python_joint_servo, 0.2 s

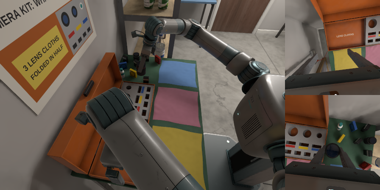R joints 104 44 -79 96 -91 100 -128, 673 -274 930, 27 0 -96, 0 -100 0, 56. L joints 130 38 -110 81 -60 101 -139, 622 282 1019, 0 0 -100, 0 -100 0, 128. Torso joints 463. Base. Camera 535 423 1503, 12 -64 -76, -99 -16 -2
right.servo_j([1.813, 0.766, -1.377, 1.670, -1.584, 1.742, -2.242])
right.gripper.move(0.056)
left.servo_j([2.273, 0.655, -1.918, 1.418, -1.052, 1.757, -2.426])
left.gripper.move(0.128)
torso.move(0.463)
base.move(0.000, 0.000, 0.000)

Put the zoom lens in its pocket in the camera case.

right.servo_j([1.817, 0.646, -1.392, 1.624, -1.594, 1.728, -2.170])
right.gripper.move(0.052)
left.servo_j([2.273, 0.656, -1.918, 1.421, -1.052, 1.755, -2.425])
torso.move(0.464)
